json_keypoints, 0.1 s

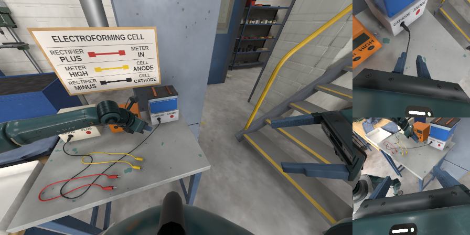R 275 -241 281, 37 77 -52, 92 -40 7, 110. L 523 127 98, 49 -37 -79, -62 -79 -1, 28. Base. Camera 115 -2 487, 77 -2 -63, -3 -100 0
{"right": {"points": [230.6, -333.0, 343.7, 215.6, -215.1, 276.7, 334.6, -266.7, 285.2]}, "left": {"points": [464.5, 171.7, 192.7, 508.6, 108.1, 97.9, 538.0, 145.7, 98.4]}, "base": [0.0, 0.0, 0.000]}

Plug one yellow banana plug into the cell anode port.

{"right": {"points": [230.7, -333.1, 343.7, 215.6, -215.2, 276.6, 334.6, -266.8, 285.1]}, "left": {"points": [459.4, 191.0, 191.9, 491.5, 120.7, 97.0, 526.7, 153.0, 97.0]}, "base": [-0.1, 0.0, 0.000]}
